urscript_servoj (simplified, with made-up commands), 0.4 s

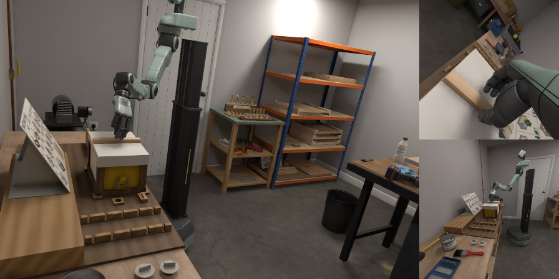R joints -47 42 69 13 -72 -42, 561 590 246, 26 0 -96, 9 100 2, 40, tips 20 27 149, 31 85 149, 9 86 149, -13 49 79. Torso joints 826. Base. Camera 977 1868 679, -56 -78 -29, -83 54 15
servoj([-0.8280, 0.7354, 1.1986, 0.2213, -1.2586, -0.7355])
rq_move(167)
set_thumb([0.020, 0.027, 0.149])
set_index([0.031, 0.085, 0.149])
set_middle([0.009, 0.086, 0.149])
set_ring([-0.013, 0.049, 0.079])
set_torso([0.826])
set_base([0.000, 0.000, 0.0000])

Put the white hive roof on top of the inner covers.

servoj([-0.8310, 0.6838, 1.4899, 0.2087, -1.4946, -0.6800])
rq_move(99)
set_thumb([0.020, 0.010, 0.149])
set_index([0.031, 0.102, 0.150])
set_middle([0.009, 0.103, 0.150])
set_base([0.000, 0.000, -0.0006])
